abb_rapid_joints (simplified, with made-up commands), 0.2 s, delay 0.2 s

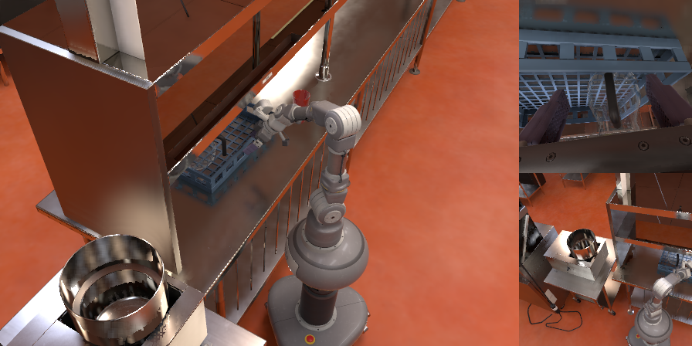R joints 1 -6 -72 128 41 32 -77, 225 -379 105, 54 -30 -79, 49 87 0, 94. Torso joints 55. Camera 633 1176 1563, -19 -67 -71, -97 26 2
MoveAbsJ [1.3,-5.6,-72.0,128.1,41.4,32.3,-76.8], v10, fine, tool0;
g_MoveTo 93.9;
Set_torso [54.6];

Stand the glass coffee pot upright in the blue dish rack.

Stop;
